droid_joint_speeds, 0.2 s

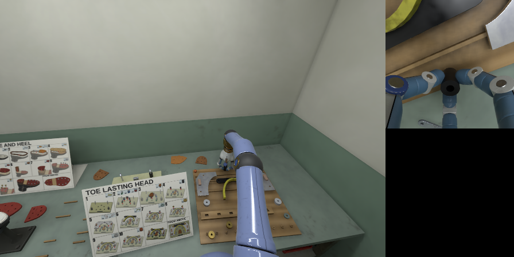R joints 23 72 16 43 -17 66 -42, 673 -183 45, 0 1 -100, 86 52 0, 15, tips 0 -16 145, 14 8 145, -13 7 145. Torso joints 584. Base. Camera 28 136 808, 82 -14 -56, -16 -99 0

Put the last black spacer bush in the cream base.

[0.00, -0.13, 0.01, 0.00, 0.02, 0.13, -0.01, 1.00, 0.000, 0.000, 0.000, 0.000, 0.000, 0.000, 0.000, 0.000, 0.000, 0.000, 0.000, 0.000, 0.00]
